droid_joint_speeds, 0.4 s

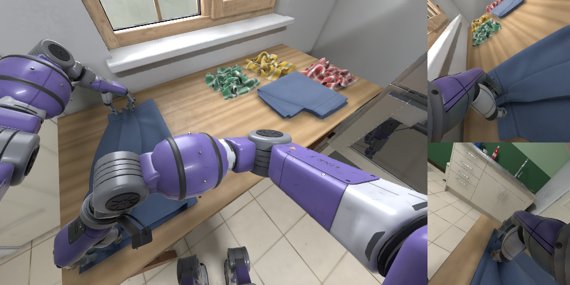R joints 87 -1 -84 113 64 -63 -8, 212 228 826, -6 13 -99, -40 90 14, 31, tips 15 24 125, 21 70 125, 4 70 125, -12 70 122. L joints 99 29 -38 41 72 -84 -61, 661 277 829, -7 12 -99, -48 87 14, 32, tips 14 -24 124, 21 -73 125, 4 -70 125, -13 -71 122. Torso joints 345. Base. Head -9 54. Camera 181 -11 1214, 58 -9 -81, -15 -99 0

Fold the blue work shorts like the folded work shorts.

[0.14, -0.11, -0.13, -0.09, 0.02, 0.14, 0.11, 0.67, 0.000, 0.000, 0.000, 0.000, 0.000, 0.000, 0.000, 0.000, 0.000, 0.000, 0.000, 0.000, -0.04, 0.09, 0.03, 0.07, 0.03, -0.03, -0.03, 0.66, 0.000, 0.000, 0.000, 0.000, 0.003, 0.000, 0.000, 0.000, 0.000, 0.000, 0.000, 0.000, -0.001, 0.000, 0.000, 0.000, 0.00, 0.00]
